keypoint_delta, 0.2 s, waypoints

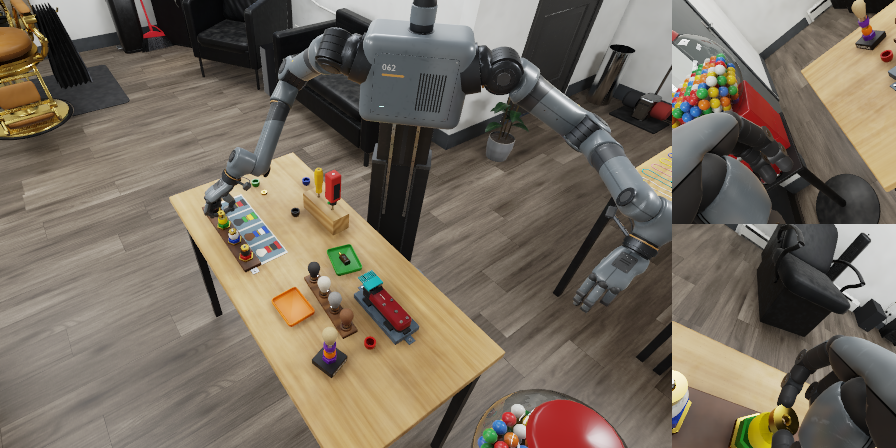R -389 998 1083, 1 100 0, -95 1 -33, 9, tips 17 28 107, 25 62 109, 6 44 66, -13 42 58. L 599 781 585, 0 100 0, 77 0 63, 58, tips 17 -10 124, 27 -84 125, 6 -85 125, -13 -40 66. Base. Camera 1064, 1 69 72, 100 -1 0

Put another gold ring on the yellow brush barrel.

R500504500492501497508501502t501502499i500495498m500500500r500499501 L500500500504500503497500497t500500500i500500500m500499500r500500499 B500500500
